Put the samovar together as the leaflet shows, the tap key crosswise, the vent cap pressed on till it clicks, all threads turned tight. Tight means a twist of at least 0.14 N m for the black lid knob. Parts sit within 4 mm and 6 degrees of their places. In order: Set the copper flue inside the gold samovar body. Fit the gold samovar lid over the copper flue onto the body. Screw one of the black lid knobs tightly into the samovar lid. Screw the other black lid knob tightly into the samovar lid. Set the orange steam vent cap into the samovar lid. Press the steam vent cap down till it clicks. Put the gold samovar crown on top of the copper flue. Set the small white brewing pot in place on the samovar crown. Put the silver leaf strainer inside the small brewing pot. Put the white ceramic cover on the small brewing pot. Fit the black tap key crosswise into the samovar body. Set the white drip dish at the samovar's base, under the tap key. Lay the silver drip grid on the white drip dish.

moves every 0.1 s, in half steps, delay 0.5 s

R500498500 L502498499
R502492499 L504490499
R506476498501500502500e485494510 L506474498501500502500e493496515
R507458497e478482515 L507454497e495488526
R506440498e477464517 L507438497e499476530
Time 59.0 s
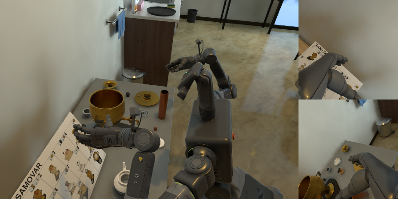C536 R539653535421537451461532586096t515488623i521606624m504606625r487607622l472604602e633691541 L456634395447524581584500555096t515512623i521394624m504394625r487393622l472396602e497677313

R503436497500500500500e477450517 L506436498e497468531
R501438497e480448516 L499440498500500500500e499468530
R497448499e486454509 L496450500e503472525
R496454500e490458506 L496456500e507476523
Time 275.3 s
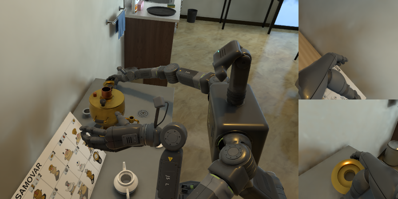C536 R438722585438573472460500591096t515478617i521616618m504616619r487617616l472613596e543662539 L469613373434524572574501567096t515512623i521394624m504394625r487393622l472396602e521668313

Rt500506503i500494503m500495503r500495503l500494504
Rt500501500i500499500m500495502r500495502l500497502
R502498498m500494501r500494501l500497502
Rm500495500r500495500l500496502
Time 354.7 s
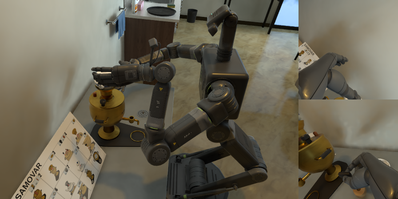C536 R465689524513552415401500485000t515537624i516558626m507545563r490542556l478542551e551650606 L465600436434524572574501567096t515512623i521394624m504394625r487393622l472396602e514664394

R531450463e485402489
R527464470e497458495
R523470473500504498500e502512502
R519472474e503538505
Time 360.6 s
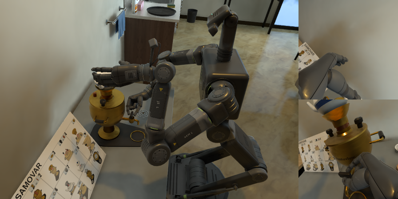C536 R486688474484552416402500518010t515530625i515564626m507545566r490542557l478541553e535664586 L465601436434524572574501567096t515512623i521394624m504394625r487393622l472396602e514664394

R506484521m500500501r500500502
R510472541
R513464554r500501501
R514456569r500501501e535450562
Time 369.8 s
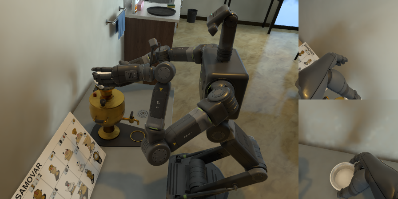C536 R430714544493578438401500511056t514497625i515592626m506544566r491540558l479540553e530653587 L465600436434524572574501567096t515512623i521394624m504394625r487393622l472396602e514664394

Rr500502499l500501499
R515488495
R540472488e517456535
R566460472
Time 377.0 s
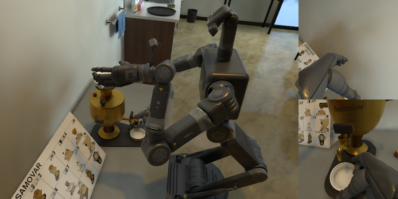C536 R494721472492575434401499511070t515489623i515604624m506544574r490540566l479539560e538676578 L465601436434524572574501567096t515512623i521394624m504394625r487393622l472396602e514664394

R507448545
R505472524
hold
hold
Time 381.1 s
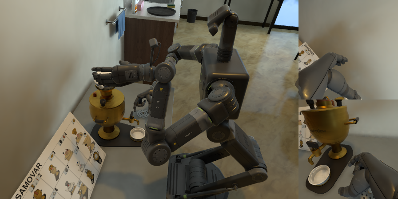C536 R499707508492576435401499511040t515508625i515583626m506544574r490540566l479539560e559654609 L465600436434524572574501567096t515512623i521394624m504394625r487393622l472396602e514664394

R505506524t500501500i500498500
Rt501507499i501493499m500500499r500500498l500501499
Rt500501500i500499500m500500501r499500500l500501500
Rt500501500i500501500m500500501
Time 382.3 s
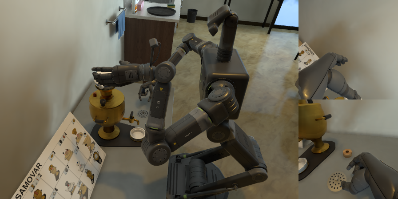C536 R502710534492577436401499511022t515521625i515572625m506543575r490540566l478540560e576644618 L465600436434524572574501567096t515512623i521394624m504394625r487393622l472396602e514664394

R500524478t500506500i500496500
R501516484i500496500
R500508492t500504499m500500499
Rt500508498i500493499m500500497r500500497l501500498
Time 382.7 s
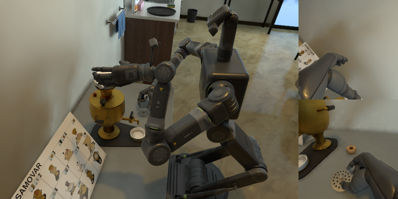C536 R501720527493577436401500511022t515521625i515572625m506543575r490540566l478540560e570654614 L465600436434524572574501567096t515512623i521394624m504394625r487393622l472396602e514664394

Rt500500499i500499500m500501500r500501500l501499500
Rt500501500i500499500m500500501r500500501
Rt500501501i500497501
Rt500502501i500496500
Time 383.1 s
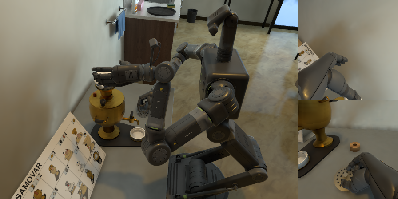C536 R501725523492577436401500511014t515527625i516568625m506543575r490540566l478540560e568659611 L465600436434524572574501567096t515512623i521394624m504394625r487393622l472396602e514664394

Rt500503500i500495500
Rt500504500i500494500
Rt500505500
Ri501494500
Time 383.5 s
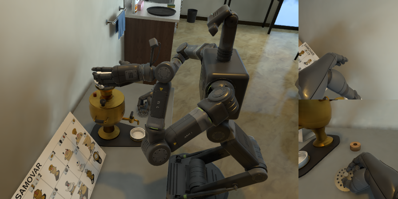C536 R501725523492577436401499511011t515529624i516566625m506544574r490540566l479539559e568659611 L465600436434524572574501567096t515512623i521394624m504394625r487393622l472396602e514664394

Rt500502499i501496498r500500499
Rt500506498i501492497m500500498r500500498l500501498
Rt500507497m500500497r500500497l500500497
Rt501508498i501492498r500500497
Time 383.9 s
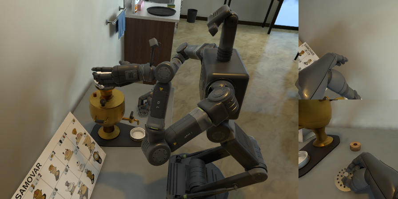C536 R501725523492577436401499511004t515533624i516560626m506543574r490540566l479539560e568659611 L465600436434524572574501567096t515512623i521394624m504394625r487393622l472396602e514664394

Rm500500497r500500497l501500497
R502496500m500500497r500500497
R502488500m500500497r500500497l501501498
R502478500m500500497r500500497l500501498
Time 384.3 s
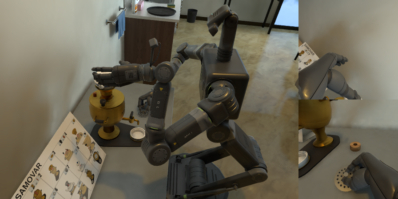C536 R501725523492577436401499511003t515533624i516558625m506543573r490540565l479539559e568659611 L465600436434524572574501567096t515512623i521394624m504394625r487393622l472396602e514664394

R500462500e493472507
R502448500m500500497r500501498l500501498
R500434500
R502432498
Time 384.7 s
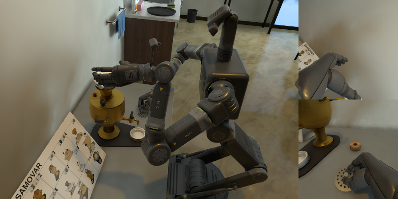C536 R501725523492577436401499511003t515533624i516558626m506544570r490540561l479539555e568658612 L465600436434524572574501567096t515512623i521394624m504394625r487393622l472396602e514664394

R502452500m500501498r499501499l500501499
hold
hold
hold
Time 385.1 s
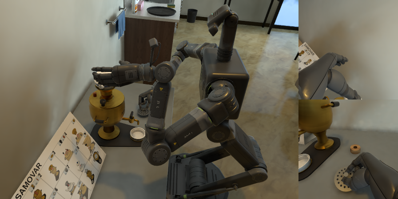C536 R501717523492577436401499511003t515533624i516558626m507544567r491540559l479540553e568653613 L465600436434524572574501567096t515512623i521394624m504394625r487393622l472396602e514664394

hold
hold
R498492472500502500500
R494486440500506500500
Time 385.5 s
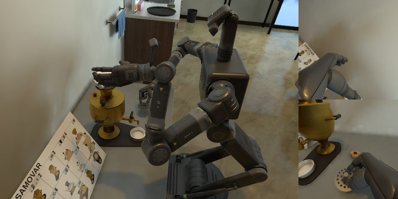C536 R501710523492577436401499511003t515533624i516558626m507545565r490541558l479541552e568649614 L465600436434524572574501567096t515512623i521394624m504394625r487393622l472396602e514664394

R493488407500508500500e428548456
R493496397502510500500
R496504391502510500500
R498508388500512500500e423572412
R494510391500512500500e427568403
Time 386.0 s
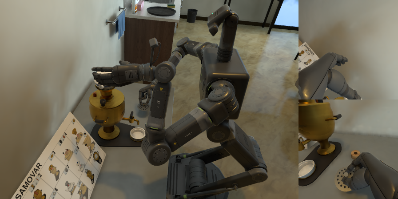C536 R500709518491577436401499513003t515533624i516558626m507545564r490541558l478542552e565652612 L465600436434524572574501567096t515512623i521394624m504394625r487393622l472396602e514664394

R490508392500510500500e432560398
R487508398500510500500e443552399
R485506409500508500500e454542405
R487504425500508500500e465532419
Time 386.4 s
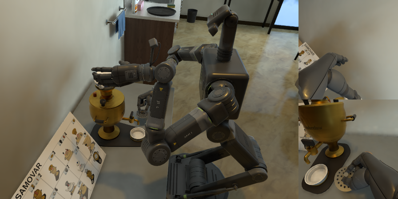C536 R499709498488577437402500519003t515533624i516558626m507545564r490541558l478542552e550664599 L465601436434524572574501568096t515512623i521394624m504394625r487393622l472396602e514664394

R490502439500506502500e474524434
R495500464
hold
hold
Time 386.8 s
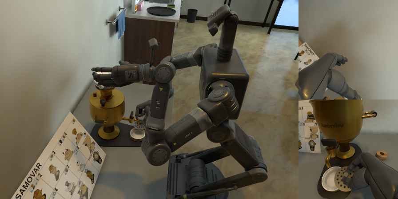C536 R496711479484577438403500526003t515533624i516558626m507545564r490541558l478542552e538674580 L465600436434524572574501568096t515512623i521394624m504394625r487393622l472396602e514664394

R502498502
hold
R502502502
R505510503
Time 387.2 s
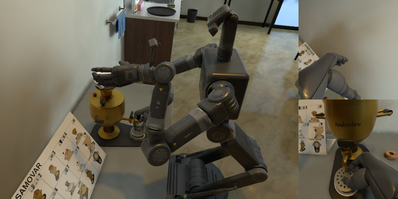C536 R494712471482577439404499528003t515533624i516558626m507545564r490541558l478542552e535677571 L465601436434524572574500567096t515512623i521394624m504394625r487393622l472396602e514664394

R505518505
R503520504
R500518502
R502516502
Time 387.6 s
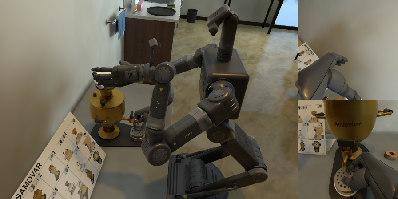C536 R494712471482577439404499528003t515533624i516558626m507545564r490541558l478542552e535678571 L465601436434524572574501567096t515512623i521394624m504394625r487393622l472396602e514664394

R502512502
hold
hold
hold
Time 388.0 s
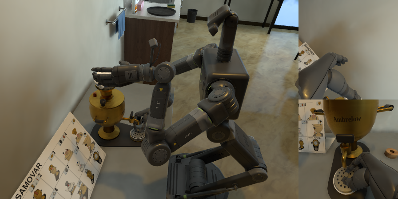C536 R494716471482577439404499528003t515533624i516558626m507545564r490541558l478542552e537679571 L465601436434524572574501567096t515512623i521394624m504394625r487393622l472396602e514664394

hold
R500500500
hold
Rt501506498i501495498r500501500
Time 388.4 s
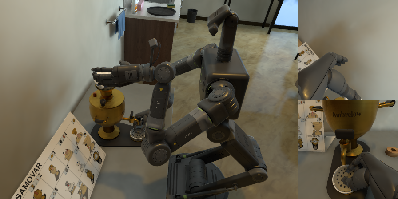C536 R494718471482577439404499528003t515533624i516558626m507545564r490541558l478542552e537680571 L465601436434524572574501567096t515512623i521394624m504394625r487393622l472396602e514664394

Rt500502500i500498500
Rt500499500i500501500r500499500
Rt500499500i500501500r500499500
Rt500498500i500502500
Rt500498500i500503500
Rt500494500i499507500m500500502r500500501l500499501
Rt499490500i499510500m500499505r500500503l500498503
Rt499489499m500500504l501497503
Rt499491499i500504499m500499506l501499505
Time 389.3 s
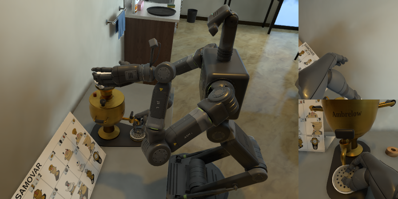C536 R494718471482577439404499528006t516532625i516559626m507545564r490541558l479542552e537680571 L465601436434524572574501567096t515512623i521394624m504394625r487393622l472396602e514664394

Rt499494499m500499505r500500502
Rt500501500r500500502
R502496502t500503500r500500502l500500502
R504488507t500504501m500500501r500500502l500500502
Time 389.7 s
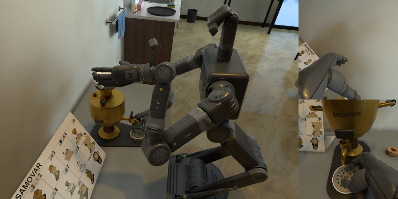C536 R494718471482577439404499528018t516523624i515568626m507544568r490541560l478539554e537680571 L465601436434524572574501567096t515512623i521394624m504394625r487393622l472396602e514664394

R506476517t500503501r500500502e495484517
R508460531t500503501r500500502e496476529
R512448540t500502500r500500502e498470541
R518438549e504466548
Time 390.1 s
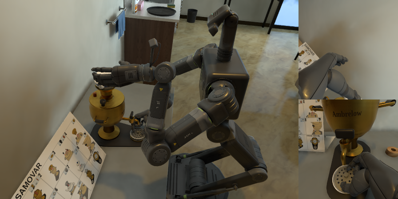C536 R494718471482577439404499528021t515520624i515569625m507543573r490541563l479539558e537680571 L465601436434524572574501567096t515512623i521394624m504394625r487393622l472396602e514664394

R517430556t500497500i500504501r500499501e507460554
R518428558t500491500i500509501e509456555
R517428556t500486500i500514500e513454554
R516434550t500483500i500517500e512456549
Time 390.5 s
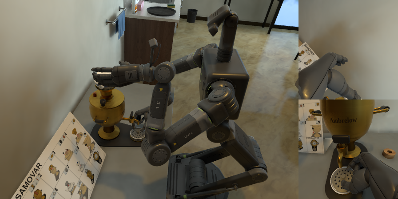C536 R496712475482577439404499528018t515524625i515569625m507543574r490541565l479539559e537676576 L465601436434524572574501567096t515512623i521394624m504394625r487393622l472396602e514664394

R515446542t500485500i500514500
R510468527
R504484511
hold
